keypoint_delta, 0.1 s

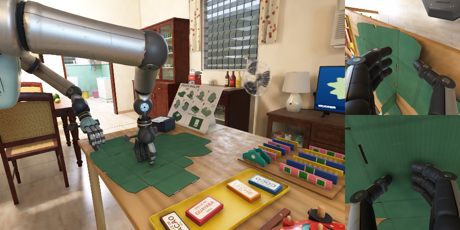R -122 392 781, 1 100 -1, -63 1 77, 36, tips 0 -29 144, 23 25 145, 0 25 145, -23 25 145. L -373 359 880, 46 73 -51, -48 68 54, 40, tips 0 30 145, 23 -28 147, 0 -28 147, -23 -28 147. Base. Camera 411, -1 25 97, 100 4 0

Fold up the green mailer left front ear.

R500511499499500497494499504t500500501i500503502m500503501r500503501 L506491494507489492493510508t500492499i500500500m500499501r500499501 B500500500
